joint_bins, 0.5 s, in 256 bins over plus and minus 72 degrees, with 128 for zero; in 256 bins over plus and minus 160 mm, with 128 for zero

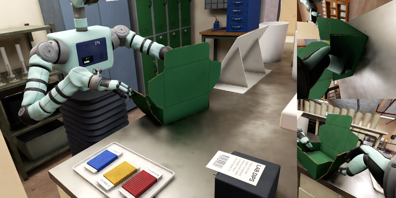R joints 27 40 -12 124 57 -69 69, 513 -150 115, 32 57 -76, 92 0 38, 29, tips 13 19 105, 18 62 105, 4 60 105. L joints 60 36 -35 61 114 -69 -83, 657 134 28, 59 -19 -78, 23 97 -6, 3, tips 9 -30 104, 18 -45 103, 8 -46 104. Torso joints 266. Base. Camera 1175 -693 456, -65 65 -39, 73 68 -9

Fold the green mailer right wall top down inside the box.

151 128 110 120 128 119 112 130 128 124 128 128 132 128 128 133 128 128 128 128 128 128 128 128 2 128 128 128 128 128 128 128 128 128 128 128 128 128
